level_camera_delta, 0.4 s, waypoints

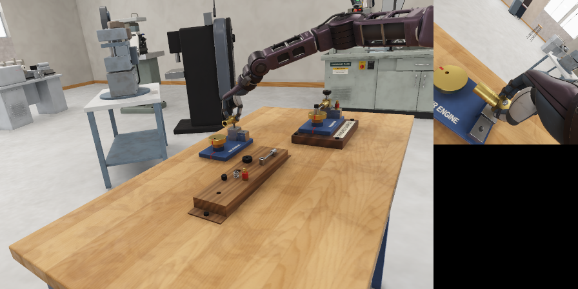R 26 282 1010, -4 100 -7, -85 0 52, 18, tips 13 19 104, 19 50 106, 6 50 105, -9 36 47, -18 35 43. Camera 379, -3 35 94, 100 10 0

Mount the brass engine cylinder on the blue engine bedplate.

R500511500500500500485t503526491i498486495m499489495r500500500l500500500
